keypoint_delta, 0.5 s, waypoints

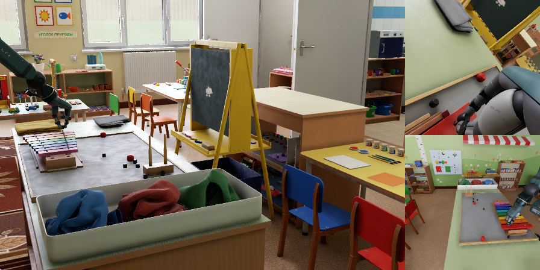R -606 435 1881, 0 100 -2, 67 2 74, 3, tips 16 33 124, 16 58 126, 7 45 63. Base. Camera 534, 0 25 97, 100 0 0

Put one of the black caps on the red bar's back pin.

R500511500504500503497500496t501510497i502491497m500500500 B500500500
